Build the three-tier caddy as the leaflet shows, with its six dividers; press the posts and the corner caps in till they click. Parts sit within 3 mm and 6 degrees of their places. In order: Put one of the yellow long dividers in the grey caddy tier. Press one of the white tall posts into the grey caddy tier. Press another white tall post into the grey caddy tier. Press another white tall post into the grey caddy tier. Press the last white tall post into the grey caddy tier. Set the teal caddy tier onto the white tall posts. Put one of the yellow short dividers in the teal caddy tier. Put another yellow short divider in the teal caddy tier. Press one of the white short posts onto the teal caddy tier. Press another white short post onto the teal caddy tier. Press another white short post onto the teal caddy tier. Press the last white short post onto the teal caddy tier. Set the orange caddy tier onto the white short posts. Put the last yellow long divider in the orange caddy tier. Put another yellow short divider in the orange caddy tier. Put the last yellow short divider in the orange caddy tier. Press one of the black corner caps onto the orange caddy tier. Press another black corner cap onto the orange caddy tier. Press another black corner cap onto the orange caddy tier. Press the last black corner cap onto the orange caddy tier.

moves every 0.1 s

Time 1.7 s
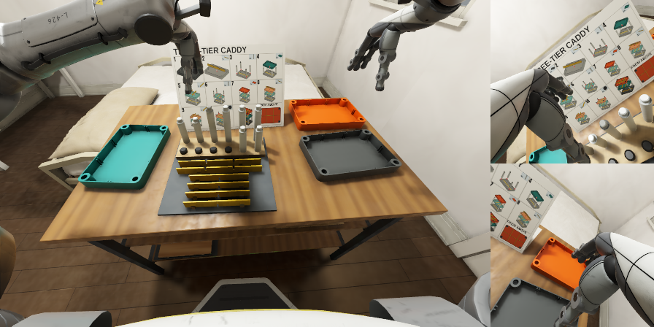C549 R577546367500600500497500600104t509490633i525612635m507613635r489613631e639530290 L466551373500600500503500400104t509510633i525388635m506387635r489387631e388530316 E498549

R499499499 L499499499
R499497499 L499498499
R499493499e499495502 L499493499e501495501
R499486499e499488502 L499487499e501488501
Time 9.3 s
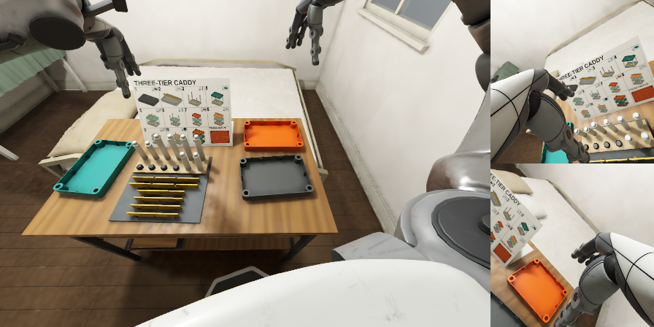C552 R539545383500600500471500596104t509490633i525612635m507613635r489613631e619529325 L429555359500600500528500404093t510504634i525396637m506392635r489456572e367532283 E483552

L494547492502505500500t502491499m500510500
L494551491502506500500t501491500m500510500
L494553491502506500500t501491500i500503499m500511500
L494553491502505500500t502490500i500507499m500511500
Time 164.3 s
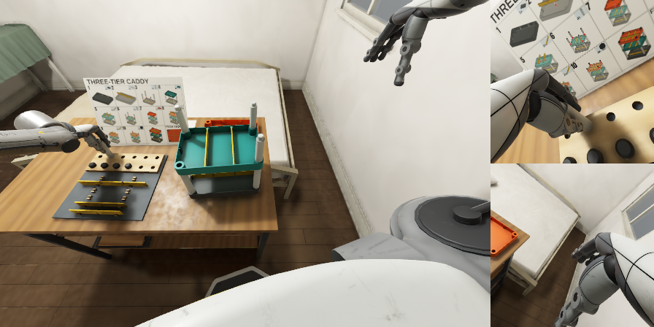C552 R581545358500600500501500600104t509490633i525612635m506613635r489613631e639504268 L350635379500600500512500401014t516463636i526433636m507432636r489457571e363541278 E483552

hold
L500490499
L503478498500502500500
L515470492500508500500
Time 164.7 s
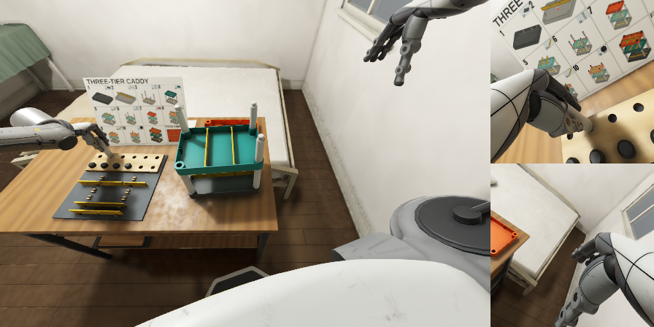C552 R581545358500600500501500600104t509490633i525612635m506613635r489613631e639504267 L350632379500600500511500401014t516463636i527433636m507432636r489457571e362538276 E483552

L531470484500514500500
L542471479500518500500e493475483
L547473477499520499500e495477485
L549475476499520499500e496480486
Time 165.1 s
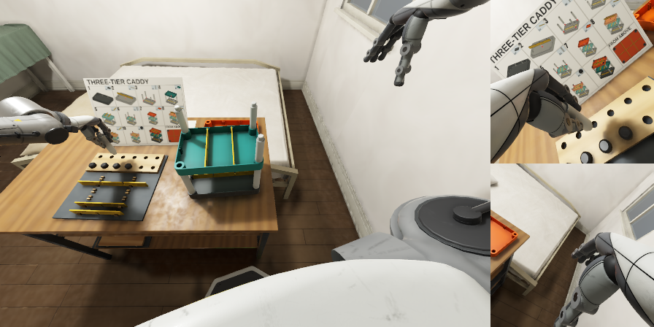C552 R581545358500600500501500600104t509490633i525612635m506613635r489613631e639504268 L365620372499600500488500401014t516463636i527433636m507431636r489457571e359528269 E483552

L549477476499520500500e497482486
L549476476499520500500e498484489
L550476476498520499500e499486490
L549475476498520499500e500487492
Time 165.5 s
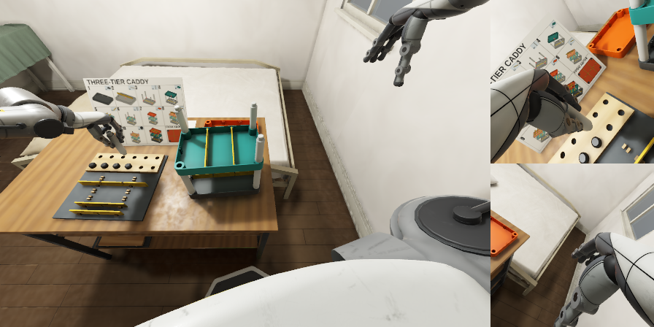C552 R581545358500600500501500600104t509490633i525612635m506613635r489613631e639504268 L385611363499600500461499408014t516463636i527433636m507431636r489457571e357521263 E483552

L550476476499520499500e501488494
L549475476499520500500
L549476476499520500500
L549476476499520500500
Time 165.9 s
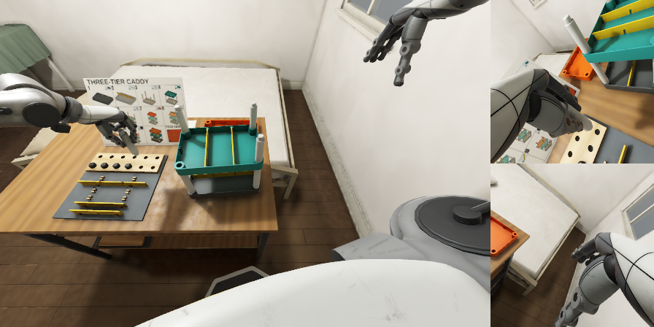C552 R581545358500600500501500600104t509490633i525612635m506613635r489613631e639504268 L404601354498600500437498423014t516463636i527433636m507431636r489457571e358516260 E483552

L549476476498520499500
L549476476498520499500e507490508
L549476477499520500500e509489510
L549476477499520500500e510490512
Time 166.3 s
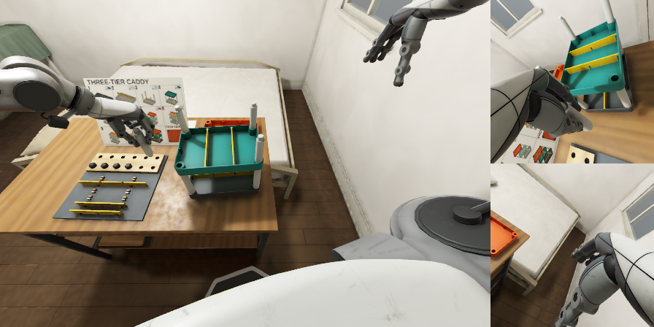C552 R581545358500600500501500600104t509490633i525612635m506613635r489613631e639504268 L424591345497600500418498443014t516463636i527433636m507431636r489457571e360511262 E483552

L549477476499520500500e510492514
L547480476499520500500e511493516
L544486478499520500500e512496519
L533498483499517499500
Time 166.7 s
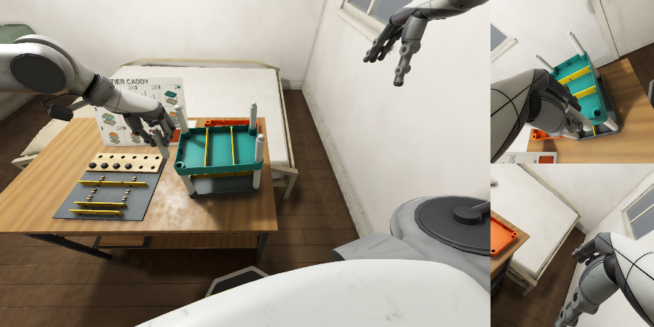C552 R581545358500600500501500600104t509490633i525612635m506613635r489613631e639504268 L443583336496600501405496468014t516463636i527433636m507431636r489457571e364508267 E483552

L522508489499513499500
L510510494
L503504497
hold
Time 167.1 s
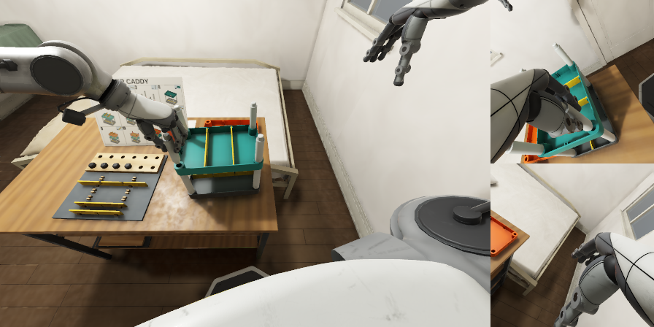C552 R581545358500600500501500600104t509490633i525612635m506613635r489613631e639504268 L449586333496600500402497479014t516463636i527433636m507431636r489457571e366510271 E483552

L500499498500501500500
hold
L500499499500500500500
L499499499
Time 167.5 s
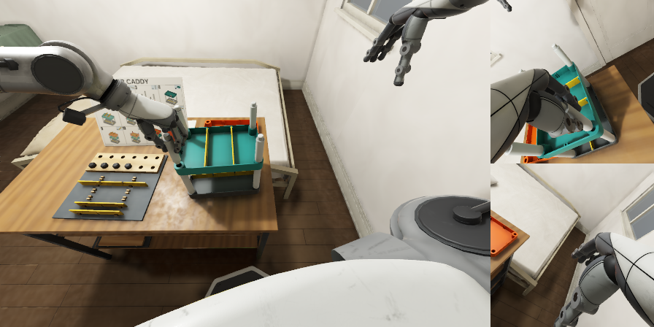C552 R581545358500600500501500600104t509490633i525612635m506613635r489613631e639504268 L449586333496600500402497480014t516463636i527433636m507431636r489457571e366510272 E483552

hold
L497502498500500497500
L496504498500500495500
L496506499500500496500
